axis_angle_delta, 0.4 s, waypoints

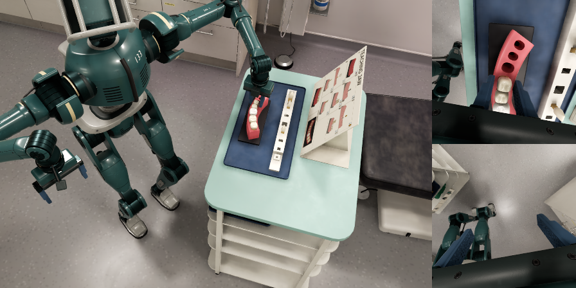R 297 -358 1113, 0 0 -100, 0 -100 0, 110. L 346 436 909, -1 0 -100, 93 37 0, 33. Base. Camera 1002 -447 2122, -41 41 -81, 69 72 1

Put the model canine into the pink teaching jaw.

right position: 0.0 0.0 0.0
left position: 1.2 3.0 3.3; rotation: 0.00 -0.01 1.00 2.0; gripper: 4.8
base: 0.0 0.0 0.0
